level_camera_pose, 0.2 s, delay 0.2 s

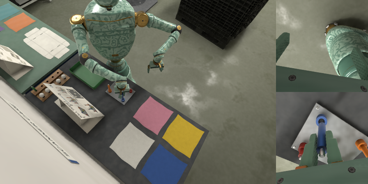R -84 1096 563, -1 100 1, -99 -1 -17, 15. L 199 1127 829, 0 100 0, -99 0 -16, 110. Base. Camera 1227, 3 88 47, 100 -4 0
R479774391499600501401499483015 L550782457500600500401500484110 B500500500

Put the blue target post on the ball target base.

R479779391500600500401500483000
